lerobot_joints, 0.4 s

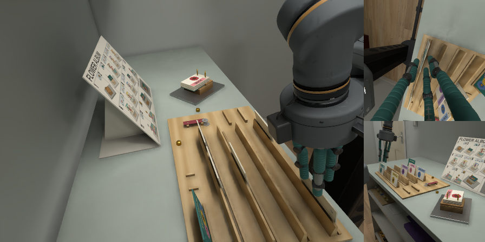R joints -91 72 30 99 -16 76 26, 341 282 110, -25 0 -97, 50 85 -13, 30. Torso joints 748. Camera 606 514 461, -9 -81 -58, -98 17 -9
{"j1.pos": -91.1, "j2.pos": 71.8, "j3.pos": 30.3, "j4.pos": 98.7, "j5.pos": -16.3, "j6.pos": 76.3, "j7.pos": 26.3, "grip.pos": 23, "t1.pos": 747.6}

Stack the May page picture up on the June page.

{"j1.pos": -91.5, "j2.pos": 72.2, "j3.pos": 31.4, "j4.pos": 99.1, "j5.pos": -15.4, "j6.pos": 74.3, "j7.pos": 26.7, "grip.pos": 23, "t1.pos": 747.5}
